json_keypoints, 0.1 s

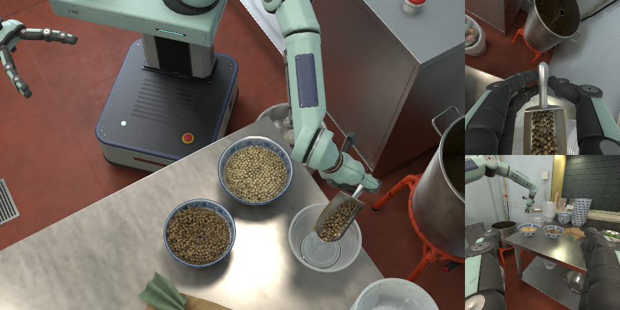R 492 -87 294, 31 95 -7, 95 -31 -3, 152, tips 0 -92 177, 15 90 178, -15 90 178. L 574 753 189, -20 50 -84, 29 85 44, 13, tips 0 20 176, 15 -16 178, -15 -15 178. Camera 1273 612 1547, -45 -12 -88, -26 97 0
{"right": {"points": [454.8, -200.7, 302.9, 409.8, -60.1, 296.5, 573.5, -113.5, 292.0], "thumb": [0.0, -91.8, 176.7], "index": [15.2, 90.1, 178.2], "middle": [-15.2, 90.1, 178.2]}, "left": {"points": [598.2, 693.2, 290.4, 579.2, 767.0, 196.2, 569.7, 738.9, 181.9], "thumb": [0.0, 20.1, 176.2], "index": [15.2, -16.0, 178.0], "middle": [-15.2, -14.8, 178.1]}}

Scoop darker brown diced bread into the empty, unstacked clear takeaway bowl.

{"right": {"points": [454.8, -200.8, 303.0, 409.7, -60.2, 296.6, 573.5, -113.5, 292.1]}, "left": {"points": [608.3, 677.2, 288.2, 581.6, 759.0, 203.9, 576.2, 743.3, 192.8], "thumb": [0.0, -4.2, 164.8], "index": [15.2, 3.8, 169.6], "middle": [-15.2, 4.3, 169.8]}}
